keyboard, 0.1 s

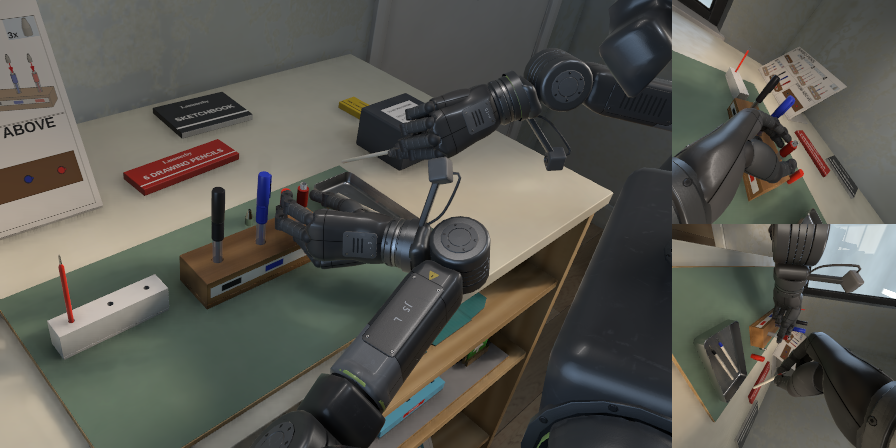R 142 438 770, -68 58 45, -56 0 -83, 0, tips 15 39 125, 16 55 126, 6 44 66, -9 41 60, -21 41 54. L 14 483 689, -48 21 85, 87 0 49, 25, tips 15 -26 125, 23 -66 125, 6 -67 125, -10 -40 66, -22 -39 60. Base. Camera 1376, 7 60 80, 99 -12 0

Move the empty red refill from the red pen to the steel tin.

R> d1 f8 s1 j1
